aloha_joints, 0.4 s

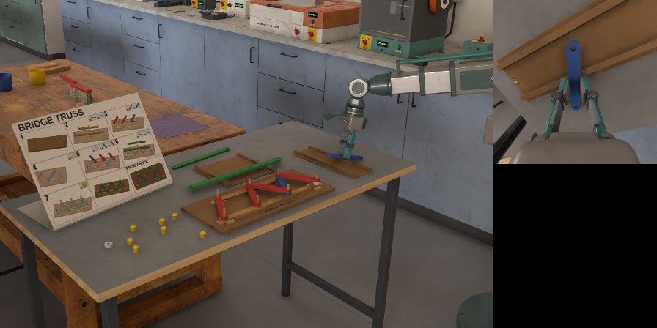R joints -34 80 72 73 10 -73 -35, 544 380 30, 1 20 -98, 92 -39 -7, 19. Torso joints 671. Base. Camera -700 1912 790, 70 -61 -38, -65 -76 1
[-0.596, 1.392, 0.072, 0.073, 0.171, -1.274, -0.611, 0.20, 0.671, 0.000, 0.000, 0.000]

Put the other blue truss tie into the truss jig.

[-0.597, 1.413, 0.071, 0.072, 0.170, -1.295, -0.606, 0.00, 0.671, 0.000, 0.000, 0.000]
